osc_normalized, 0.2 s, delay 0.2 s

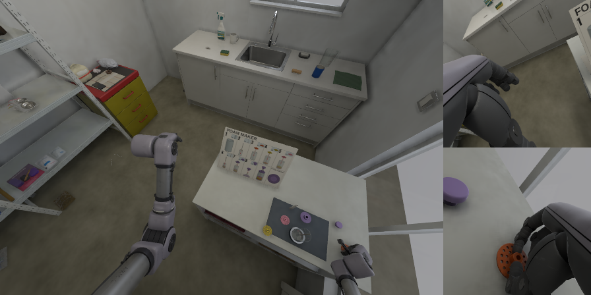R 256 -651 1, 2 -5 -100, 34 -94 5, 3, tips 15 32 108, 22 56 109, 5 44 70, -11 40 63, -27 38 56. L 564 264 342, 0 0 -100, -100 0 0, 96, tips 15 12 123, 26 -105 124, 5 -106 125, -16 -106 122, -40 -102 103. Base. Camera 229 7 942, 53 6 -85, 11 -99 0

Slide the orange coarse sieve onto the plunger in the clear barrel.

[0.005, 0.025, 0.092, 0.001, -0.001, 0.014, 1.00, 0.000, 0.000, 0.000, 0.000, 0.000, 0.000, 0.000, 0.000, -0.007, 0.000, 0.000, -0.017, 0.000, 0.000, 0.000, 0.000, 0.000, 0.000, 0.000, 0.000, 0.000, -1.00, 0.000, 0.000, 0.000, 0.000, 0.000, 0.000, 0.000, 0.000, 0.000, 0.000, 0.000, 0.000, 0.000, 0.000, 0.000, 0.000, 0.000, 0.000]
